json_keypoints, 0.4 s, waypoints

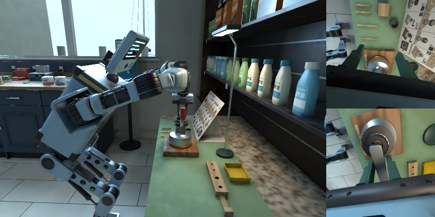R 548 -34 227, 0 6 -100, 100 1 0, 27. L 548 217 271, 1 -1 -100, 98 -18 1, 74. Base. Camera 480 -1055 559, -3 96 -28, 100 4 1
{"right": {"points": [548.5, -40.6, 346.9, 524.5, -33.9, 227.2, 571.5, -33.6, 227.0]}, "left": {"points": [547.0, 217.6, 391.2, 593.9, 208.4, 271.5, 501.4, 225.0, 270.9]}, "base": [0.0, 0.0, 0.000]}

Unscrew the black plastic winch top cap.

{"right": {"points": [548.2, -40.6, 351.8, 537.2, -33.7, 232.0, 558.6, -33.6, 232.0]}, "left": {"points": [546.9, 213.8, 391.2, 593.8, 204.6, 271.5, 501.2, 221.1, 270.9]}}
